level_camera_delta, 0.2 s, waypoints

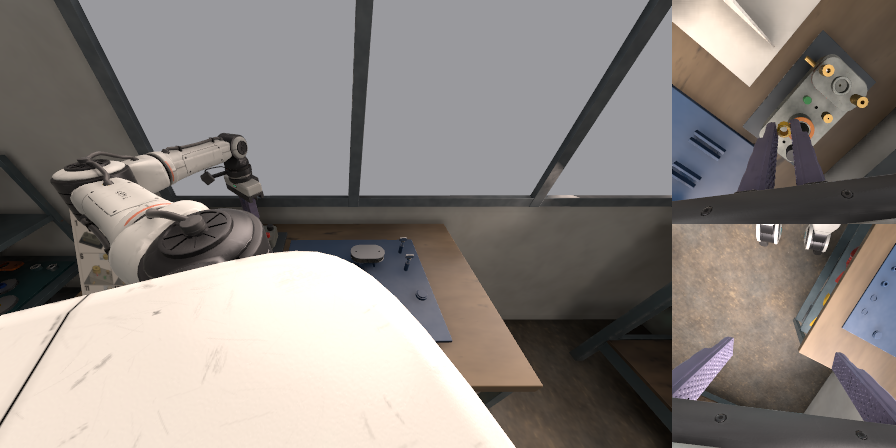R 347 164 46, 0 100 0, -34 0 94, 128. L -271 462 591, 1 100 -1, -75 1 66, 17. Base. Head 70 38. Camera 587, 0 61 79, 100 0 0

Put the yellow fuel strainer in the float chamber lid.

R500500500 L452499514501481501498 B500500500 E500500
